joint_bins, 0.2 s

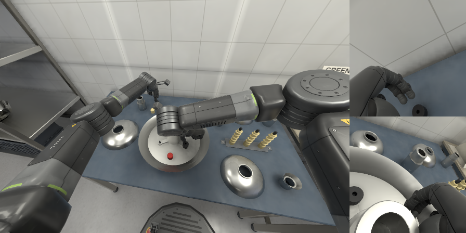R joints 108 3 -105 104 74 -103 144, 436 14 114, 0 1 -100, 73 -69 -1, 33, tips 17 22 124, 24 69 125, 6 70 125, -10 40 65, -21 39 59. L joints 83 22 -72 43 48 -57 41, 752 264 49, 0 0 -100, -97 -25 0, 33, tips 15 -23 124, 24 -71 126, 6 -71 125, -10 -41 66, -21 -39 59. Torso joints 193. Base. Head 10 39. Camera 153 18 554, 66 13 -74, 17 -98 -2

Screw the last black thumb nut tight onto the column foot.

128 135 128 141 128 125 134 70 128 129 128 128 128 128 128 128 128 128 129 128 128 128 128 128 129 128 129 128 128 128 87 128 128 128 128 128 128 128 128 128 128 128 128 128 128 128 128 128 128 128 128 128
